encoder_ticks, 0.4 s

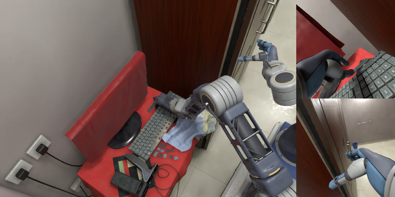R joints -23 -26 1 142 106 -69 2, 507 -200 484, 86 -18 -48, -21 -98 0, 81, tips 13 -10 103, 18 89 104, 3 90 105, -11 90 102. L joints -23 58 0 105 29 -47 -5, 791 -54 62, 41 -4 -91, -91 -7 -41, 7, tips 13 -25 104, 13 -53 105, 5 -37 62, -8 -33 55. Torso joints 540. Camera 397 418 1168, 36 -35 -86, -80 -60 -9
1785,1747,2062,3666,3255,1264,2073,81,13,-10,103,18,89,104,3,90,105,-11,90,102,1790,2714,2053,3244,2378,1518,1988,7,13,-25,104,13,-53,105,5,-37,62,-8,-33,55,540

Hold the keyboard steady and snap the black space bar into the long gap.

1785,1747,2062,3666,3255,1264,2073,81,13,-10,103,18,89,104,3,90,105,-11,90,102,1806,2737,2040,3145,2401,1673,1938,8,13,-25,104,13,-54,105,5,-37,62,-8,-34,55,540
